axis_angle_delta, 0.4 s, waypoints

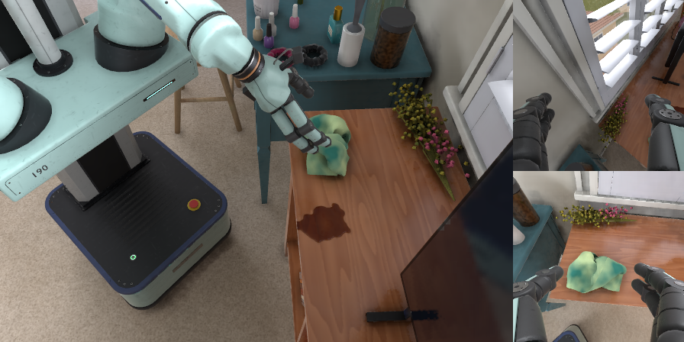R 522 274 881, 45 48 -75, 73 -68 0, 120, tips 0 -72 176, 15 71 178, -15 71 178. L 577 510 1156, 83 7 -56, -4 -98 -19, 152, tips 0 92 177, 15 -91 178, -15 -91 178. Camera 821 -190 1484, -40 39 -83, 73 68 -2

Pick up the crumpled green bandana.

right position: 1.2 1.9 -3.6; rotation: 0.05 -0.09 1.00 0.6; gripper: 11.0; thumb: 0.0 0.5 0.0; index: 0.0 -0.5 0.0; middle: 0.0 -0.5 0.0
left position: 0.0 0.0 0.0
